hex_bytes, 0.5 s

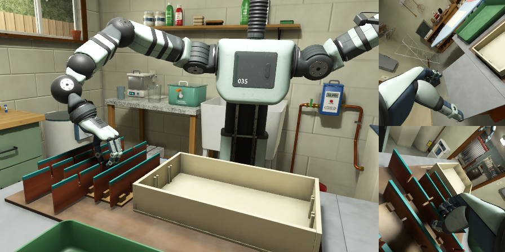R -201 262 633, 0 100 0, 96 0 -27, 20, tips 12 23 105, 18 55 105, 3 56 105, -10 56 102. L 456 21 563, 0 100 0, 16 0 99, 81, tips 13 10 103, 18 -89 104, 3 -89 105, -11 -90 102. Base. Camera 334, 1 25 97, 100 -3 0

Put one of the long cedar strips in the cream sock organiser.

80080084F800800800DC48028427F98007B17FF8007BF8008017B87FF800800800800800800000800800800800800800800800800800800800800800800
